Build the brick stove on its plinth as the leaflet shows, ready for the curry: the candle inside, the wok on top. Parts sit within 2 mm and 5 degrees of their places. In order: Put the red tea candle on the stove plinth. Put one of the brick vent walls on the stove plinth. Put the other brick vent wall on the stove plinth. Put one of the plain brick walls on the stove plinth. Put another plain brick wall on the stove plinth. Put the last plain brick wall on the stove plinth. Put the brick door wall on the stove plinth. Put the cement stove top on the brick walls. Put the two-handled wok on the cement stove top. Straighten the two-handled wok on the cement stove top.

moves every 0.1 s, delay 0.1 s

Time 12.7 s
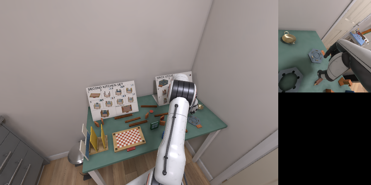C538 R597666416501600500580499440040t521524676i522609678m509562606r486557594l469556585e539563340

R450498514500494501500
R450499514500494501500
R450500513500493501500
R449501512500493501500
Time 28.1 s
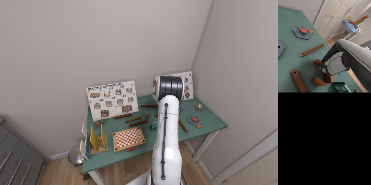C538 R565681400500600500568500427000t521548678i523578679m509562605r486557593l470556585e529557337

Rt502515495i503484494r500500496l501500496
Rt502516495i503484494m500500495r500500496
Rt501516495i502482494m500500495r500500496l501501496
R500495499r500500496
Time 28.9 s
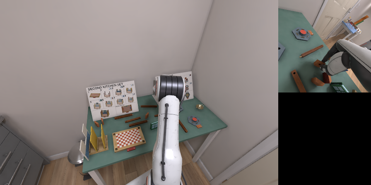C538 R566674399500600500569500428000t521550677i523577679m509562595r486558584l470557576e529553332

R532465501500492500500t503516495m500501496l500501497
R542474501500490500500
R546482501500489500500m500502498r500502498l500501498
R549490502500489499500
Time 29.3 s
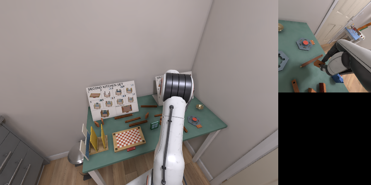C538 R581661400499600500578501438000t521550676i523577679m509563590r486558581l469559573e534549327

R551495502500488499500
R550500502500488499500m500500499r499502499
R551502502501488499500
R550506501501488500500
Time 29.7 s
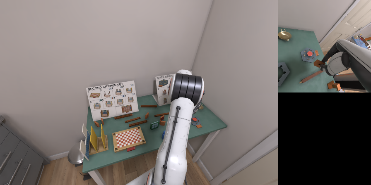C538 R603659402499600499588501453000t521550676i523577679m509564589r486561579l469559572e542550326

R549510500502488500500
R546515500502489501500
R542521500503491502500
R531523500503493502500
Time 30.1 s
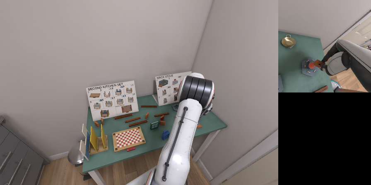C538 R624665402495600500595504468000t521550676i523577679m509564589r485561579l469559572e551554327

R514520499
R503512500502499499500
R499505500
hold
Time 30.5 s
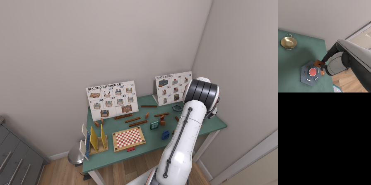C538 R630672403494600502596507473000t521550676i523577679m509564589r485561579l469559572e554557327

hold
R497499499501502494500
R495499499501504489500
R495499500500503492500
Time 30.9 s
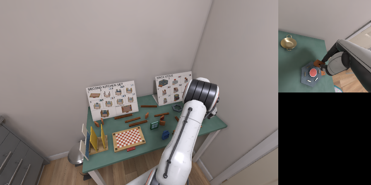C538 R630672402500600503596501471000t521550676i523577679m509564589r485561579l469559572e552556328

hold
hold
hold
R499505499
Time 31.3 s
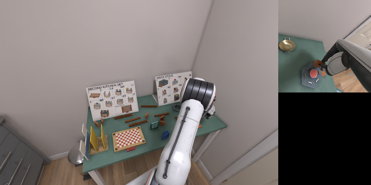C538 R630672403504600503595497469000t521550676i523577679m509564589r485561579l469559572e551556328

R499511499
R499512499
R499508499
R499505499
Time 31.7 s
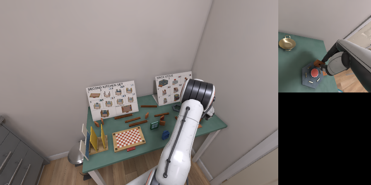C538 R630677403504600502595497470000t521550676i523577679m509564589r485561579l469559572e552558330

R500504499
R500504499
R499504499
hold
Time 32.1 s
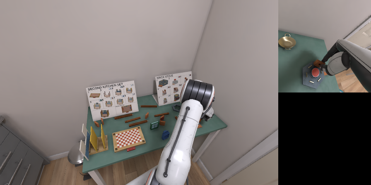C538 R630679403504600502595497470000t521550676i523577679m509564589r485561579l469559572e553559331

hold
Rt502511497i502486495
Rt501504499i501495499
R500500499t500499500i500501500
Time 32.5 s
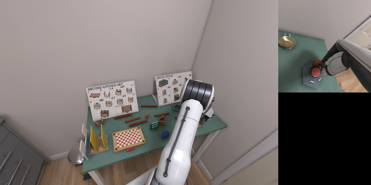C538 R630679403504600503595497470000t521550677i523577679m509564589r485561579l469559572e553559331

Rt500499500i500501500
Rt500498500i500502500
Rt500499499i499508501
Rt500496500i498512501m500499503r500499502l500499502
